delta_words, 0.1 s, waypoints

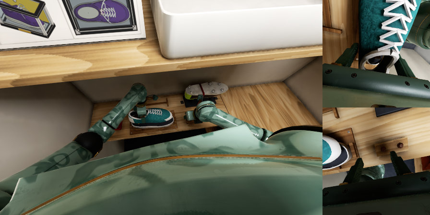R 182 603 262, -4 95 30, 99 0 14, 64. L -113 621 280, -2 99 -15, 16 -14 -98, 81. Base. Camera 716, 0 88 47, 100 0 0

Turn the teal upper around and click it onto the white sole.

R right 0 tipaway 1 L down 5 near 10 tipaway 0 close 12 B501499500
